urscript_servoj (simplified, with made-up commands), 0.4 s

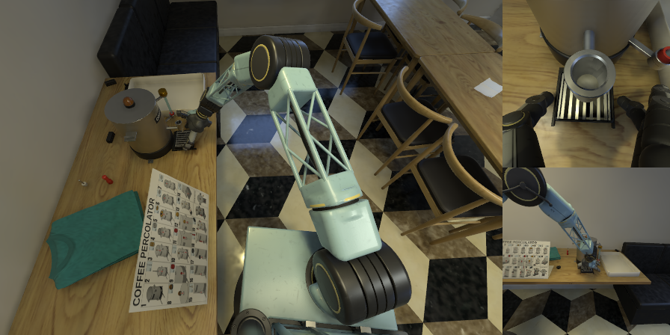R joints -21 67 21 78 32 28 -10, 685 596 38, -9 58 -81, 99 17 1, 116, tips 0 -72 176, 30 115 165, 0 68 178, -30 112 167. Torso joints 571. Base. Camera 7 209 925, 50 4 -86, 8 -100 0
servoj([-0.3651, 1.1684, 0.3679, 1.3635, 0.5608, 0.4863, -0.1724])
rq_move(60)
set_thumb([0.000, -0.072, 0.176])
set_index([0.030, 0.115, 0.165])
set_middle([0.000, 0.068, 0.178])
set_ring([-0.030, 0.112, 0.167])
set_torso([0.571])
set_base([0.000, 0.000, 0.0000])

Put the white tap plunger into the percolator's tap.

servoj([-0.3620, 1.1645, 0.3690, 1.3680, 0.5606, 0.4864, -0.1739])
rq_move(65)
set_thumb([0.000, -0.069, 0.176])
set_index([0.030, 0.124, 0.158])
set_ring([-0.030, 0.124, 0.158])
set_base([0.000, 0.000, 0.0004])
